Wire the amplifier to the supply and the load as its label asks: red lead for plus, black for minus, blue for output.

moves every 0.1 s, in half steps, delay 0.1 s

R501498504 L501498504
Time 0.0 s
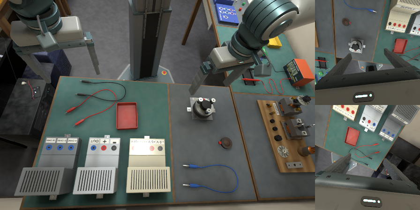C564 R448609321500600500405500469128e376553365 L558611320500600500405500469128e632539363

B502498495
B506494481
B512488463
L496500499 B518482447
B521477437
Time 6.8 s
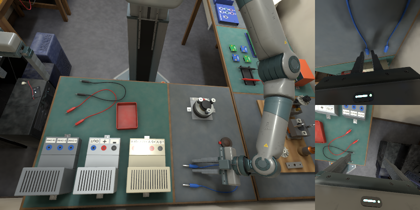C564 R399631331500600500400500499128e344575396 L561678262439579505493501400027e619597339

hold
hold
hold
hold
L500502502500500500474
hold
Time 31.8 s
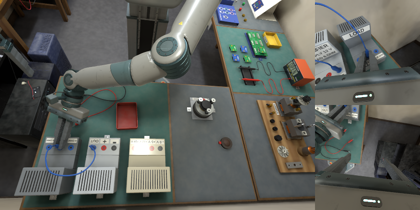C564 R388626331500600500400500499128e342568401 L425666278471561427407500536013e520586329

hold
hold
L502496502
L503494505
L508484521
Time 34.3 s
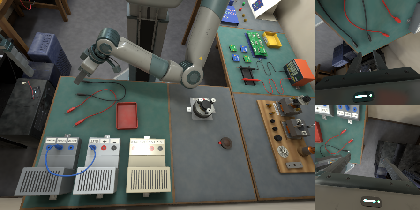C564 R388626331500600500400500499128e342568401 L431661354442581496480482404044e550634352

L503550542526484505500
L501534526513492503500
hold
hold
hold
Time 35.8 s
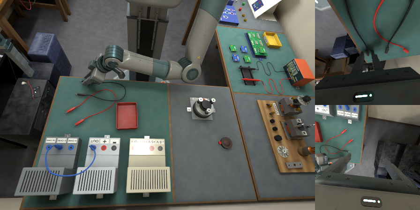C564 R388626331500600500400500499128e342568401 L430679362439579504493500400027e555644366

L502500502500500500473
hold
hold
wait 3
L504472497496502499500
L508442488489506496500
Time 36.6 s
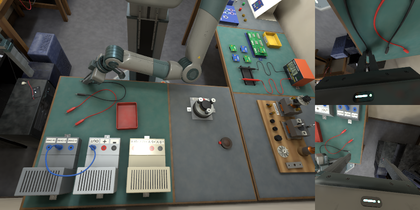C564 R388626331500600500400500499128e342568401 L431679362438579504493500400011e555644366

L519406465471516490500
L536386437453526481500
L554390407435536471500
L568404384425544462500
L575428370419548455500
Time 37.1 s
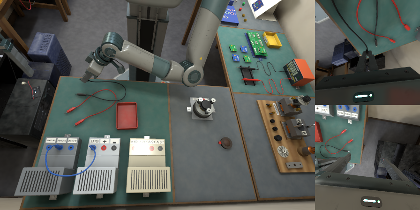C564 R388626331500600500400500499128e342568401 L436662351447584491478476405011e552630347

L577444366420552449500e497366384
L579460367423552444500
L577470370426552440500
L579480367429550435500
L579484365431550433500
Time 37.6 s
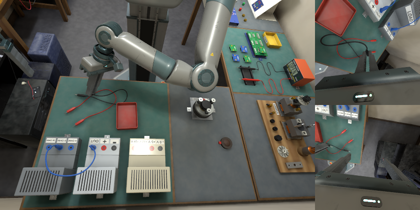C564 R388626331500600500400500499128e342568401 L451653326469586460436450442011e552605327

L580490361434548428500
L581492359440546425500e479366449
L583496356445540423500e475370458
L581500357453536428500
L573510371461528439500
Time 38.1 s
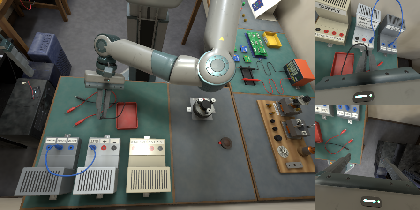C564 R388626331500600500400500499128e342568401 L466652298491573432404475485011e549580318

L561518389472520453500
L545530423482512471500
L529534451
L518528476497502495500
hold
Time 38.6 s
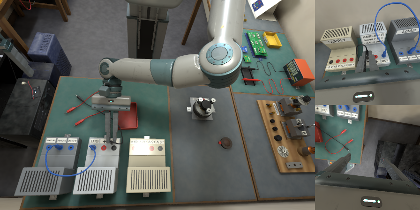C564 R389626331500600500400500499128e342568401 L475656280501562422400499498011e549576317

L504504499
hold
hold
hold
L500504502498500498500
L500510502496500499500
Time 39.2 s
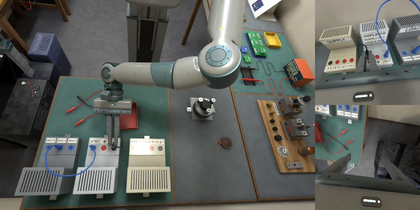C564 R388626331500600500400500499128e341568401 L476658279501562422400500499011e549577317

L500514502
L500516502
L502514502
L502512502
L502510502
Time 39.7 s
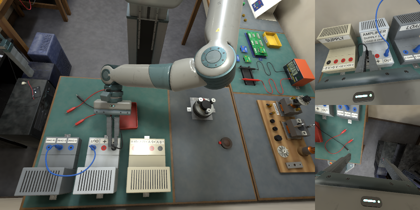C564 R388626331500600500400500499128e341568401 L476662279502561420400501499011e548579318

L502508502
L500510502
L500508502
L501506504
hold
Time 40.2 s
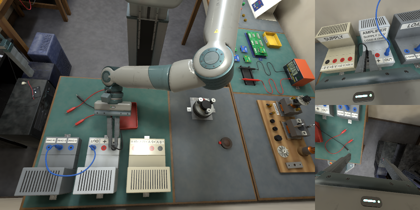C564 R389626331500600500400500499128e341568401 L476663279502560420400501498011e547581318

hold
hold
L503512504
L503522504
L501530504
L501532504
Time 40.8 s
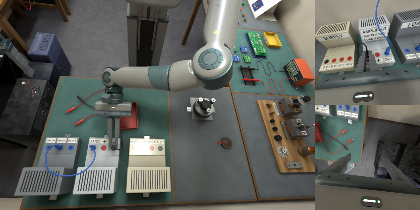C564 R388626331500600500400500499128e342568401 L476665279502560420400501499011e547581318

L503532504
L503524504
L503516504
L503508504
L503504504
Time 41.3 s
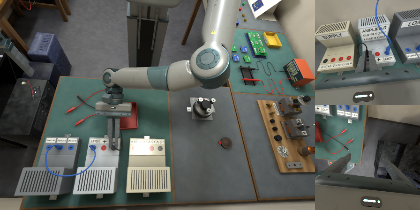C564 R389626331500600500400500499128e342568401 L476666279502558419400500498011e546583319

L503502504
hold
hold
hold
hold
L503498504
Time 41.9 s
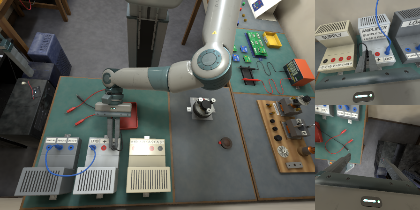C564 R388626331500600500400500499128e341568401 L476666279501560420400501499011e547582319

L503494504
hold
hold
hold
L503496504
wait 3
L503496504500500500513
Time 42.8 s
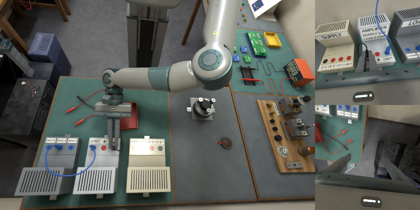C564 R388626331500600500400500499128e341567401 L476666279501561420400500499011e547582318

hold
hold
hold
hold
L500488520
L499472543
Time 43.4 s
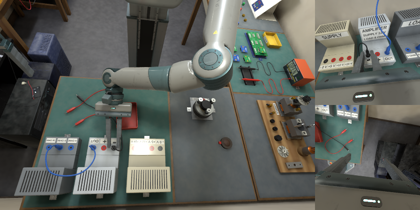C564 R388626331500600500400500499128e342568401 L476666279501561421400501499024e547582318

L484454579513496512500
L466440605532492524500
L443444618553484540500
L424454618569478549521
L411470612580474553500
